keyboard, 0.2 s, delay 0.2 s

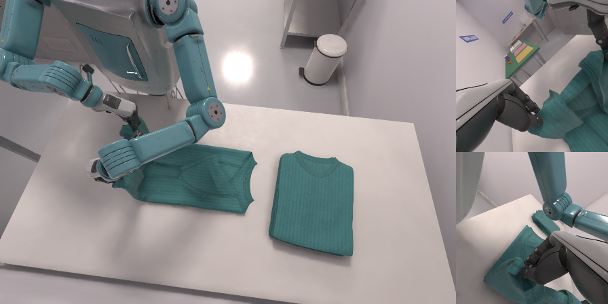R -307 638 384, 0 100 0, 98 0 -18, 0, tips 14 33 125, 21 47 125, 2 47 125. L -331 638 194, 0 100 -1, 100 0 -7, 0, tips 16 -34 125, 22 -50 126, 2 -48 126. Base. Camera 860, 1 92 40, 100 -1 0

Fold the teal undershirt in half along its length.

R> d15 r14 s2 L> d15 r14 s2 x1
